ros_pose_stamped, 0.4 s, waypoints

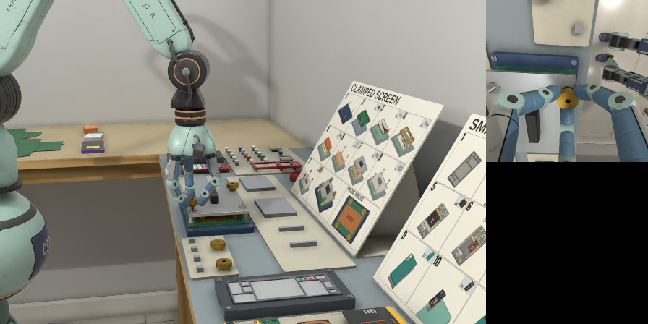R 362 -74 66, 0 0 -100, -89 46 0, 20, tips 0 -17 146, 15 9 146, -17 10 146. Base. Camera 250 -1191 410, 18 95 -24, 98 -19 -1
pose: {position: {x: 0.3624, y: -0.0740, z: 0.0660}, orientation: {x: 0.522, y: -0.853, z: 0.001, w: 0.002}}
gripper: {position: 0.0200}
thumb: {thumb_x: 0.0000, thumb_y: -0.0171, thumb_z: 0.1458}
index: {index_x: 0.0154, index_y: 0.0091, index_z: 0.1458}
middle: {middle_x: -0.0165, middle_y: 0.0095, middle_z: 0.1460}
base: {forward: 0.0000, left: 0.0000, turn_left: 0.000}

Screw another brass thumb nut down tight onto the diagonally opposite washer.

pose: {position: {x: 0.3625, y: -0.0739, z: 0.0638}, orientation: {x: 0.522, y: -0.853, z: 0.001, w: 0.002}}
gripper: {position: 0.0049}
thumb: {thumb_x: 0.0000, thumb_y: -0.0056, thumb_z: 0.1401}
index: {index_x: 0.0003, index_y: 0.0014, index_z: 0.1381}
middle: {middle_x: 0.0005, middle_y: 0.0005, middle_z: 0.1370}
base: {forward: 0.0000, left: -0.0001, turn_left: 0.000}
